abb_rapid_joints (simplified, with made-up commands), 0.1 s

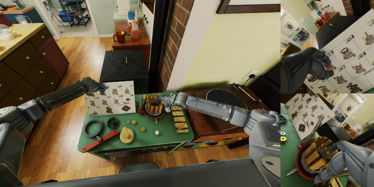R joints 44 56 -76 104 37 -36 37, 496 -197 174, 3 5 -100, 90 44 5, 81, tips 13 -9 103, 19 89 104, 5 86 105, -8 34 55, -18 33 50. L joints 63 43 -83 87 39 -53 63, 612 208 227, 1 -5 -100, -100 -6 -1, 20, tips 12 -23 105, 20 -55 106, 5 -56 105, -8 -33 56, -18 -33 50. Torso joints 864. Base. Head -6 52. Camera 129 -8 788, 62 -6 -78, -10 -99 0
T_ROB_R: MoveAbsJ [43.5,56.3,-75.6,103.8,36.7,-36.2,37.4], v10, fine, tool0;
T_ROB_R: g_MoveTo 80.6;
T_ROB_R: Set_thumb [13.0,-9.4,103.4];
T_ROB_R: Set_index [19.4,88.7,104.4];
T_ROB_R: Set_middle [5.1,86.1,105.4];
T_ROB_R: Set_ring [-8.5,34.0,55.5];
T_ROB_R: Set_little [-17.6,33.1,49.7];
T_ROB_L: MoveAbsJ [62.8,43.4,-82.7,86.6,38.8,-52.7,62.7], v10, fine, tool0;
T_ROB_L: g_MoveTo 20.0;
T_ROB_L: Set_thumb [12.5,-22.9,104.5];
T_ROB_L: Set_index [19.8,-55.2,105.7];
T_ROB_L: Set_middle [5.1,-55.8,105.3];
T_ROB_L: Set_ring [-8.5,-33.4,55.7];
T_ROB_L: Set_little [-17.7,-33.1,49.8];
Set_torso [864.2];
Set_base [0.0,0.0,0.0];
Set_head [-5.8,51.5];

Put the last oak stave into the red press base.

T_ROB_R: Set_thumb [13.1,-10.1,103.2];
T_ROB_R: Set_index [19.9,89.1,104.0];
T_ROB_R: Set_middle [5.2,88.8,104.7];
T_ROB_R: Set_ring [-8.5,34.2,55.2];
T_ROB_R: Set_little [-17.4,33.2,49.8];
T_ROB_L: g_MoveTo 20.3;
T_ROB_L: Set_thumb [12.6,-23.0,104.5];
T_ROB_L: Set_index [19.5,-54.5,105.7];
T_ROB_L: Set_middle [5.1,-55.7,105.4];
T_ROB_L: Set_little [-17.4,-33.1,50.0];
